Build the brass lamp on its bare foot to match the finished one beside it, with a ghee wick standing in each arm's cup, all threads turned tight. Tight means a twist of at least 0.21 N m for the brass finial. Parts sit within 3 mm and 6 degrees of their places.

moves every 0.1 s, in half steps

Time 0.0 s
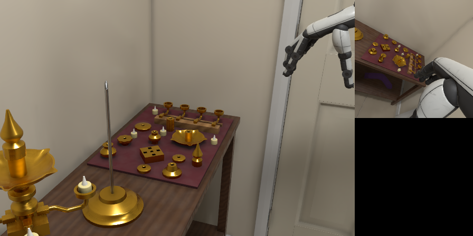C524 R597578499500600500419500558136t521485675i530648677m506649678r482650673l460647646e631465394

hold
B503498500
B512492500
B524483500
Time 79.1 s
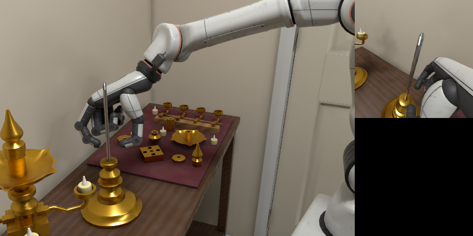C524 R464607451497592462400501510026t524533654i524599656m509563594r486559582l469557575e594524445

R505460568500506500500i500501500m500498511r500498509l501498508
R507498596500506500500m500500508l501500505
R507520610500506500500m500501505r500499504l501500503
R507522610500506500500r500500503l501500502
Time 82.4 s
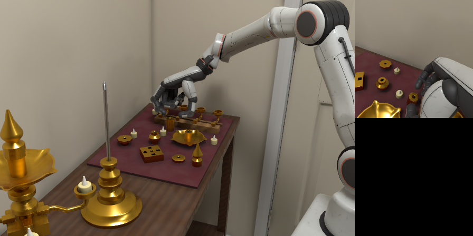C524 R499635551488593464406500533023t523535654i524598656m509562605r486558594l470555584e587540485

R493540499
R501524497t501505499i501495499m500500497r500500497l501501498
R502506499t500499500i500499500m500500501r500501500l500500501
Rt501503499i501496499m500500499r500501498l500500499
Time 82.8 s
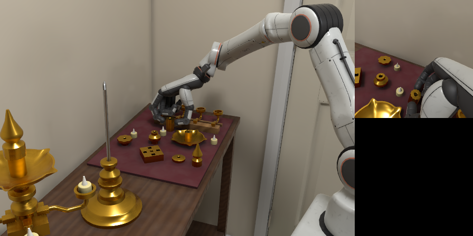C524 R498641551487593465406500533018t524539654i524595655m509562603r486557592l470556583e586542487

Rt500499501i500500501m500500502r500500502l500499502
Rt500501500i500498500m500500499r500500499l500500499
Rt500502501i500497501m500500501r500500501l500500501
Rt500504500i500496500
Ri500496500r500500501
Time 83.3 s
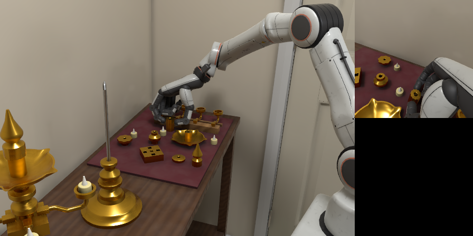C524 R498641551487593465406500533015t524541654i524592656m509562605r486557593l470555584e586542487

Rt500503500i500495500
Rt500502500
Rt500502500i500495500
Rt500499500i501495500
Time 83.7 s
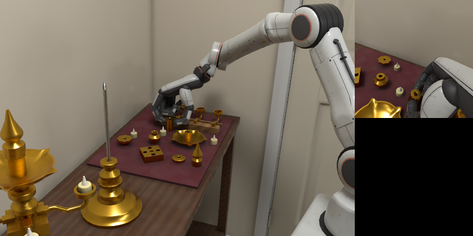C524 R498641551487593465406500533010t524544654i525588657m509561605r486557594l470555585e586542487

Rt500500499i500498499
Rt501504498i501496497m500500497r500500497l501500497
Rt501508497i501493496m500500495r500500496l501501496
Rt501508497r500500496
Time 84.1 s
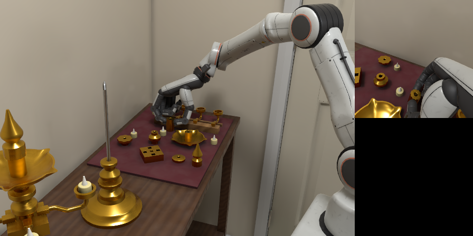C524 R498641551487593465406500533009t524544654i525586656m509562602r486557591l470556582e586542487

Rt501509498i501492497m500500495r500500496l501501496
Rm500500496r500500496
Rm500500496r500500496l501501497
Rm500500496r500501496l500501497
